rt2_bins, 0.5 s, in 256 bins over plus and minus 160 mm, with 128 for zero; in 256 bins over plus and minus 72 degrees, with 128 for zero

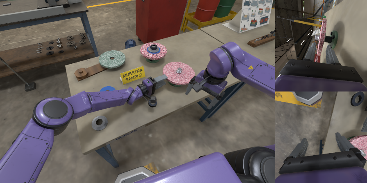R 337 -366 126, 0 0 -100, 88 47 -1, 94. L 527 -295 67, 25 -97 0, 0 0 -100, 36. Base. Head -17 52. Camera 121 -23 570, 59 -18 -79, -29 -96 0

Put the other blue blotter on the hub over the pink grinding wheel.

0 178 201 113 128 128 128 0 136 189 178 128 128 128 158 128 128 128 128 128
